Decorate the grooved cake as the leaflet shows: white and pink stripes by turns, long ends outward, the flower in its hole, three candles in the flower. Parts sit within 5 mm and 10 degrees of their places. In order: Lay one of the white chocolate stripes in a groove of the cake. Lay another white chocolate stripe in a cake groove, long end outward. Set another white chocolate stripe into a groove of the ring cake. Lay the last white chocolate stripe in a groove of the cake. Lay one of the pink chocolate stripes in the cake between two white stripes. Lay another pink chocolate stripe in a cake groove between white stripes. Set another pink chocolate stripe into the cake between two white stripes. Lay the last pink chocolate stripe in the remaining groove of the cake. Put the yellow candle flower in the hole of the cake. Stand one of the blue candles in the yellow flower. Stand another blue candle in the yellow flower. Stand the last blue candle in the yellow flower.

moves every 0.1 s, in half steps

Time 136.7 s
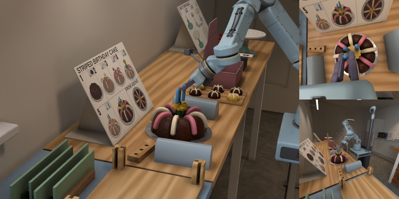C521 R536648675432570521530500595011e607571724

R506510509
R501506504500502500500
hold
R500500500
hold
hold
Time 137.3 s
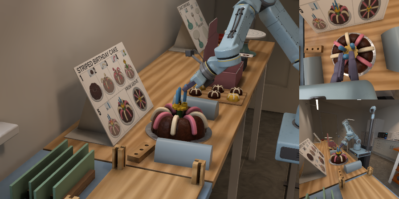C521 R537649676433571523532500595011e608571724

hold
R501504502499498498500
R502508501
R502512501498500499500
R500514500
R501516502
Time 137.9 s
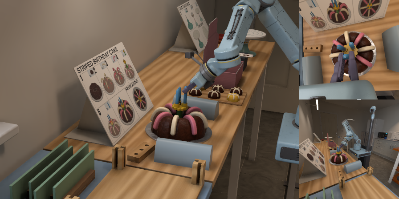C521 R537652677434572522531500595011e607572725

R500514500
R500510500
R500508500
hold
hold
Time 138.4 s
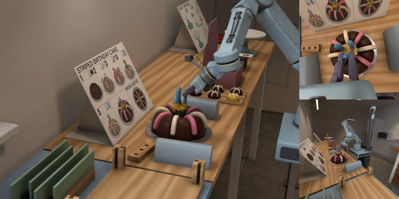C521 R538654677434572522531500595011e605573725

hold
R500500500500500500506
hold
hold
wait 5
R502496501
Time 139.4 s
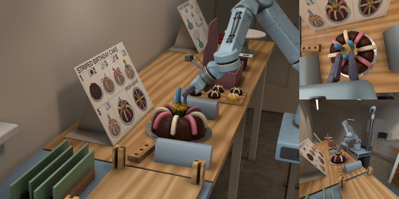C521 R538654677434572522531500595017e605573725

R509488502
R518472497e522484504
R527458493500500500523
R543450484
R558448478
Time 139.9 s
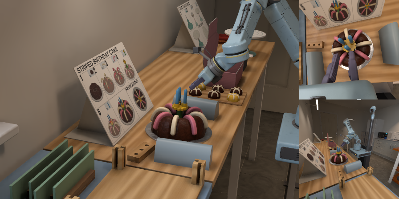C521 R546644674434572521531501595030e613567725

R556454478502500501500
R545464484e541472489
R530476488
R519486493500500500500
R509494495
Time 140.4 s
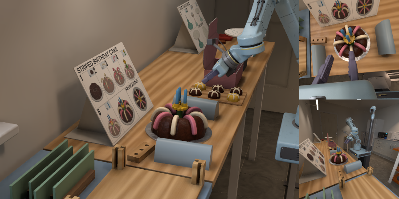C521 R555637671433571522531500595040e623560722

hold
hold
hold
hold
hold
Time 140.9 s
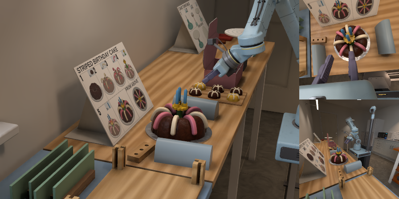C521 R555637671433571522531500595040e623560721

hold
hold
hold
hold
hold
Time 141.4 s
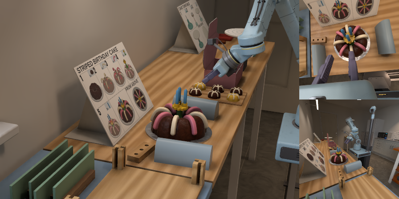C521 R555637671433571522531500595040e623560721

done
